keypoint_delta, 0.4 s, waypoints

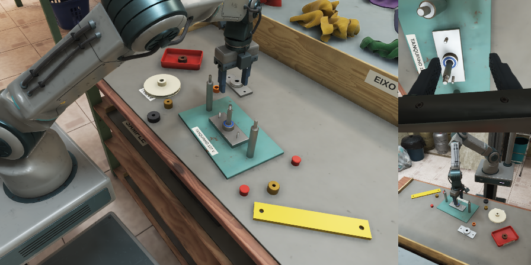R 99 510 714, 0 100 0, 88 0 48, 65. Base. Camera 661, 0 70 71, 100 0 0

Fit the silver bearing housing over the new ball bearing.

R527555638501501501501500501
